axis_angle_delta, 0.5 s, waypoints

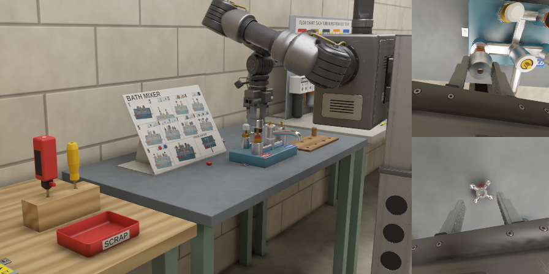R 612 -413 886, 0 0 -100, -100 -6 0, 56. L 397 5 980, 1 -1 -100, -24 -97 0, 38. Base. Camera -346 1535 1304, 52 -82 -22, -84 -54 1

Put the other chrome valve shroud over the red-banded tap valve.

right position: 0.0 0.0 0.0
left position: 0.0 0.0 -1.3; gripper: 2.8
base: 0.0 0.0 0.0
